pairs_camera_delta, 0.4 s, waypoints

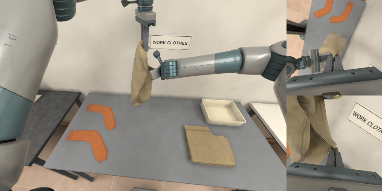R 82 -152 719, -11 -17 98, 92 -39 4, 3. L 8 -249 600, 0 71 71, -38 -65 66, 6. Base. Head 6 45. Camera 1658, 0 -71 -71

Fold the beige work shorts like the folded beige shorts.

R: position x=+39 y=-14 z=-27 rotation rx=-0.8 ry=+4.5 rz=-16.1 grip=+2 | L: position x=+0 y=+1 z=+1 rotation rx=+0.0 ry=-0.1 rz=+0.0 grip=-1 | base forward=+0 left=+0 turn_left=+0.0
